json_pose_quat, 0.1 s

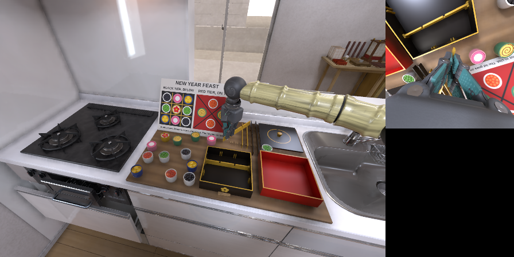R 778 -78 140, 2 -2 -100, 70 72 0, 3. Base. Camera 136 10 656, 78 10 -61, 13 -99 0
{"arm": {"position": [0.778, -0.078, 0.140], "rotation": [0.014, 0.376, 0.926, -0.004], "gripper": 0.003}, "base": [0.000, 0.000, 0.000]}

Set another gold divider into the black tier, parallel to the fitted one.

{"arm": {"position": [0.748, -0.064, 0.143], "rotation": [0.013, 0.448, 0.894, -0.005], "gripper": 0.000}}
